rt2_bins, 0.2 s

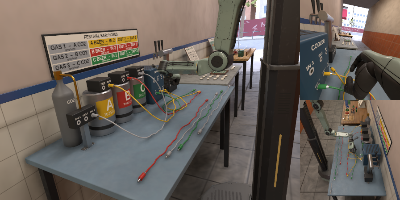R 474 -335 938, 33 -39 -86, -53 -83 18, 8, tips 22 37 128, 23 76 130, 8 52 89, -14 48 79. Base. Camera 130 1064 1309, 32 -90 -31, -95 -31 -9

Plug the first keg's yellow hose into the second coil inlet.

0 112 148 117 135 116 103 238 128 128 128 128 128 128 128 128 128 128 128 128 128 128 128
